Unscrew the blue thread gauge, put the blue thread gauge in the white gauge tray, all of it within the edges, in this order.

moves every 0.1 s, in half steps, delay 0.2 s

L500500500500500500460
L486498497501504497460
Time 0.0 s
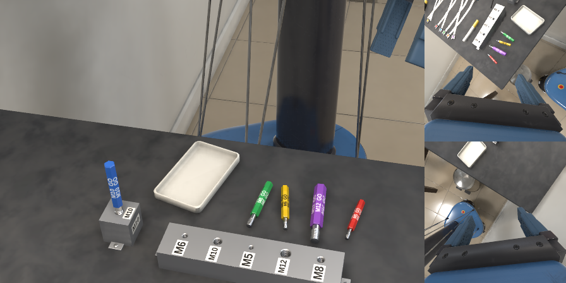C540 R448593471504596474411492456094e465568557 L554609420462581456481540590094e551581519

L467494491503512493460
L440492483504520488500
L415490475506526484500
L405490470506528484460
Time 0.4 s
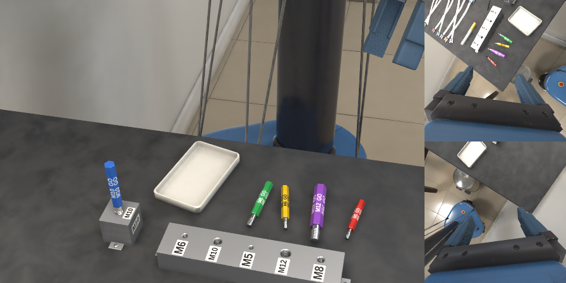C540 R448593471504596474411492456094e465568557 L547608418463584460491539591079e551581516

L402490470506528484470
L403492471506528484500
L403492471506528484500
L403492471506528484500
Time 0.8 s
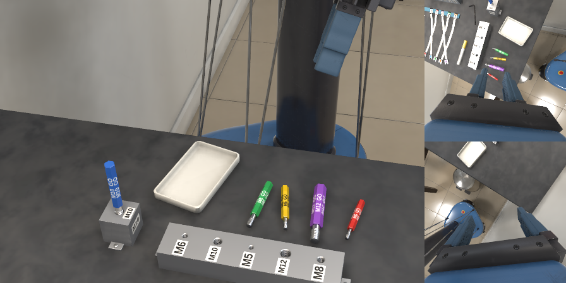C540 R448593471504596474411492456094e465568557 L525606411468590472516534593034e549579503

L402492470504528485500
L402494470505528487500
L403494471506528484500
L405494470506528484500
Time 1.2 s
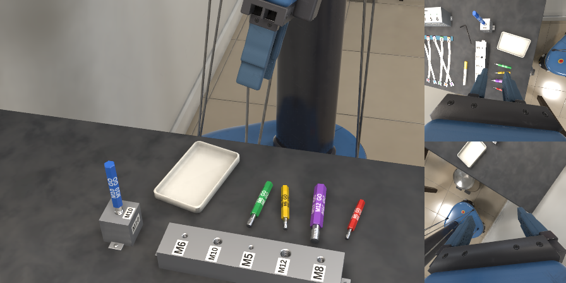C540 R448593471504596474411492456094e465568557 L504605405474595483539527588034e540574488

L407496469506530484500
L410496471505530482500
L417496474506530481500
L429496478506530481500
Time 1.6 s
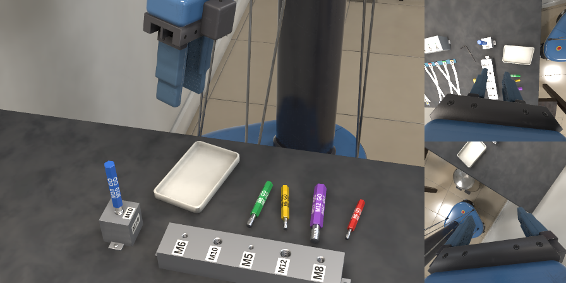C540 R448593471504596474411492456094e465568557 L483605398485598492561516578034e526563473

L439496481505530482500
L454498485505526487500
L473498492503520491500
L488498496501512494500
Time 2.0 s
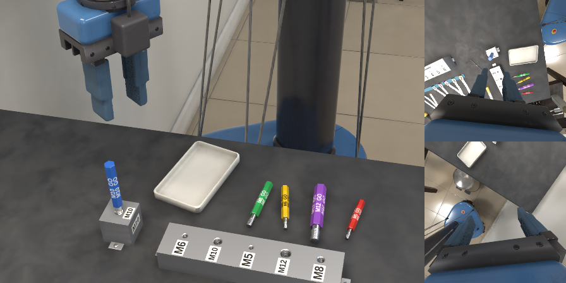C540 R447593471504596474411492456094e465568557 L469604393497600499578503562034e513547462

hold
L503498501500500500500
hold
L500500500
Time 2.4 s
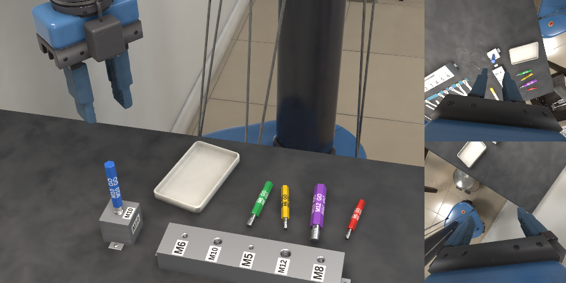C540 R448593471504596474411492456094e465568557 L467604393500600500581500558034e510544460

R500504500 L498506501
R500518500e500518500 L500518500e500518500
R501536502e500536500 L500534500e500536500
R501546502e501544502 L500546500e500544500
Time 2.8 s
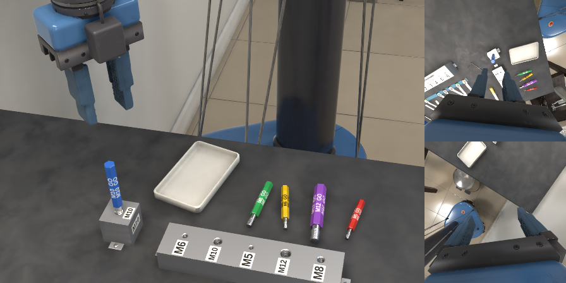C540 R448595471504596474411492456094e465569558 L467606393500600500581500558034e510545460

R500548500e499542503 L500548500e500540500
R500542500e500540500 L500542500e500538500
R500532500e499538498 L500534500e500540500
R500520500e498532494 L500520500e500536500
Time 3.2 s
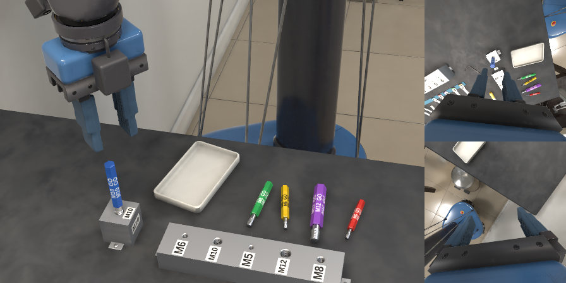C540 R448606471504596474411492456094e465579558 L467616393500600500581500558034e510555460

L501506502
hold
hold
hold
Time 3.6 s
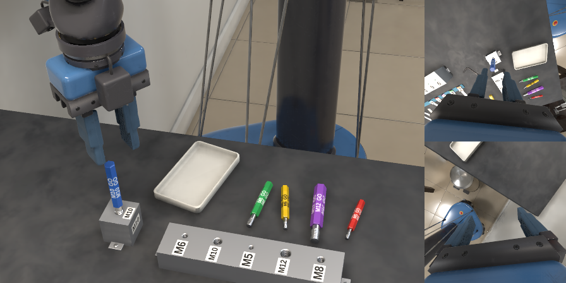C540 R448608471504596474411492456094e465583557 L467619393500600500581500558034e510559460

hold
L497500499500544500494
L497500499500586500500
L496500501500600500500
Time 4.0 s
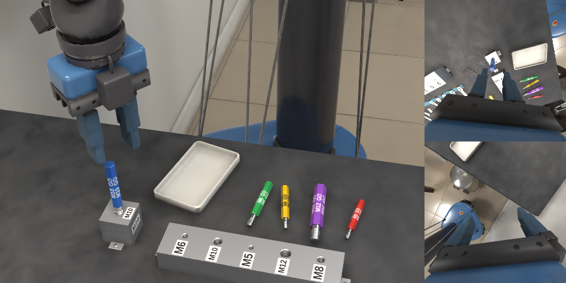C540 R448608471504596474411492456094e465583557 L467619393500600500588500547034e510559460

L496500501500602500500
L496500501500602500500
L497500499500602500500
L497502499500602500500
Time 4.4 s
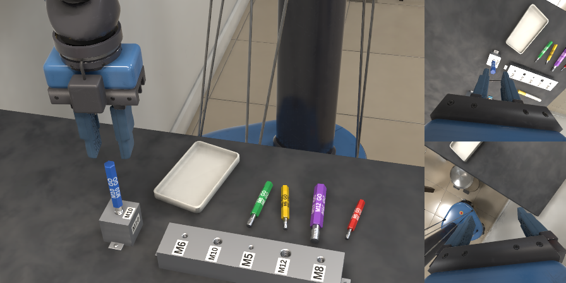C540 R448608471504596474411492456094e465583557 L466619393500600500598500481028e510558460

L497502499500602500500
L496502501500600500500
L497502502500600500500
L498504501500602500500
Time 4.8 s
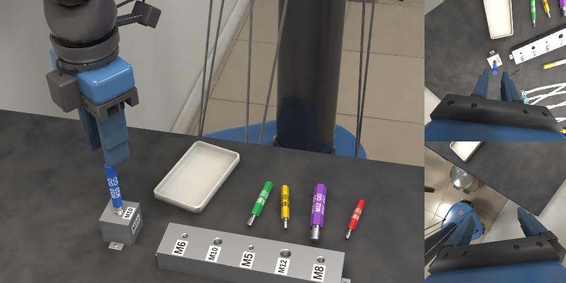C540 R448608471504596474411492456094e465583557 L466620393500600500549500413028e509557460

L500504500500602500500
L500504500500602500500
L500502500498602501500
L500502500498602501500
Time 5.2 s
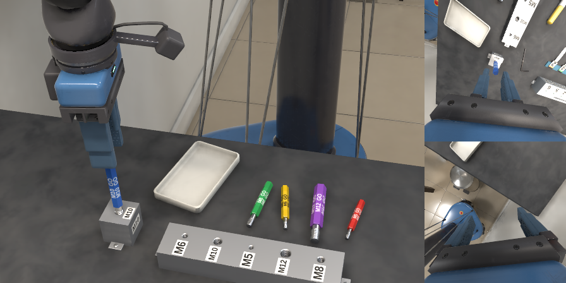C540 R448608471504596474411492456094e465583557 L465621393500600500483500401028e509557459

L501504502500600500500
L501504502500600500500
L500506500500594500497
L500514500500558500500
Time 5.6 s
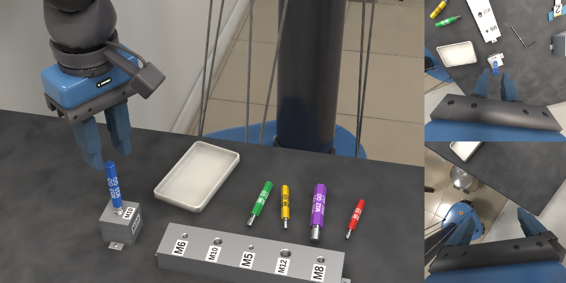C540 R448608471504596474411492456094e465583557 L465622393500600500419500442028e509557460

L500522500500520500494
L500524500500504500500
L500520500
L500514500
